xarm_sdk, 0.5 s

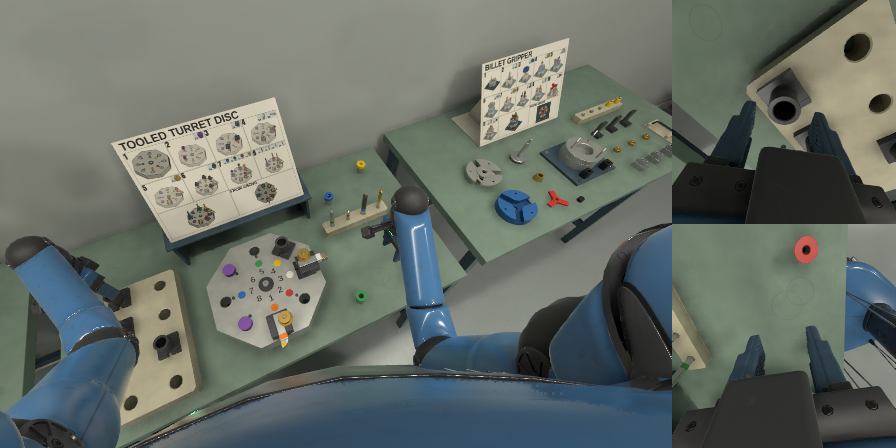R 438 -244 972, 0 0 -100, -97 -24 0, 46. L 494 551 932, 0 0 -100, -52 -85 0, 58. Base. Head -11 58. Camera 98 -14 1718, 52 -10 -85, -20 -98 0
right.set_servo_cartesian([437.9, -244.3, 972.2, -179.8, -0.2, -75.9])
right.set_gripper_position(412)
left.set_servo_cartesian([493.7, 551.4, 931.9, 180.0, -0.2, -31.3])
left.set_gripper_position(523)
base.move(0.0, 0.0, 0.0)
head.move(-11.4, 58.2)

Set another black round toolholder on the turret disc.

left.set_servo_cartesian([490.0, 551.7, 896.2, 179.8, -0.2, -31.3])
head.move(-11.3, 58.2)
